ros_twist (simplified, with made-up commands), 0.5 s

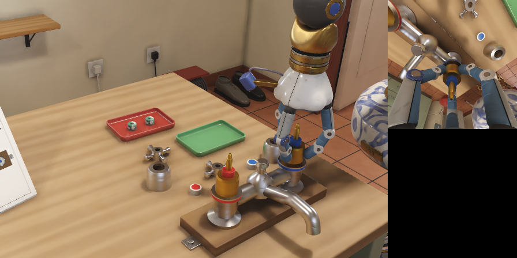R 456 66 98, 1 1 -100, -92 -40 -1, 29, tips 0 -23 146, 19 11 146, -20 11 146. Camera 970 633 556, -42 -76 -50, -88 47 4

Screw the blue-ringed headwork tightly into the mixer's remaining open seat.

twist: {linear: {x: 0.000, y: 0.000, z: 0.000}, angular: {x: 0.01, y: 0.00, z: -0.65}}
gripper: {position: 0.014}
thumb: {thumb_x: 0.000, thumb_y: 0.000, thumb_z: 0.000}
index: {index_x: 0.000, index_y: 0.000, index_z: 0.000}
middle: {middle_x: 0.000, middle_y: 0.000, middle_z: 0.000}
